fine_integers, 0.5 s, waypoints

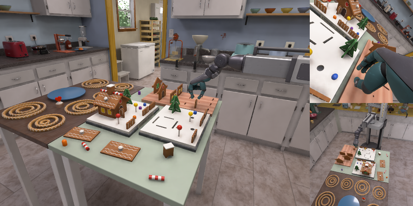R 763 129 91, -2 -1 -100, 94 33 -2, 19, tips 15 30 121, 23 64 123, 6 65 122, -8 31 77, -18 32 70. Base. Camera 272 908 452, 66 -63 -41, -69 -73 1
76309,12865,9059,-18099,-25588,269,1927,1549,3044,12095,2340,6438,12273,643,6505,12201,-823,3121,7704,-1808,3202,6959,0,0,0

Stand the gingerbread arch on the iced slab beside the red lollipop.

78471,8289,7642,-18195,-25565,24,2160,1456,2893,12194,2335,6608,12269,644,6598,12293,-822,3127,7703,-1799,3232,7027,-1,1,-1
